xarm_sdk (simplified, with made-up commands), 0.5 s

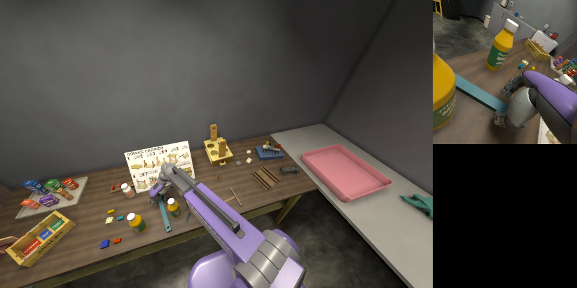R 540 342 41, -17 -4 -98, -20 98 0, 42, tips 15 19 122, 24 76 123, 6 76 123, -8 31 78, -18 32 70. Base. Camera 35 146 897, 70 -23 -67, -31 -95 0
arm.set_servo_cartesian([540.2, 342.4, 41.0, -179.8, -10.1, -168.4])
arm.set_gripper_position(382)
arm.move_thumb(15.2, 19.4, 122.1)
arm.move_index(23.6, 76.3, 123.2)
arm.move_middle(6.0, 76.3, 123.1)
arm.move_ring(-8.4, 31.2, 78.0)
arm.move_little(-18.3, 32.0, 70.4)
base.move(0.0, 0.0, 0.0)

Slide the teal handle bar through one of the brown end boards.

arm.set_servo_cartesian([535.4, 341.0, 16.5, -179.8, -10.1, -168.4])
arm.set_gripper_position(271)
arm.move_thumb(15.3, 25.7, 121.6)
arm.move_index(23.6, 69.1, 122.8)
arm.move_middle(6.0, 71.1, 123.0)
arm.move_ring(-8.5, 30.7, 77.4)
arm.move_little(-17.8, 32.2, 70.5)
base.move(0.0, -0.1, 0.0)
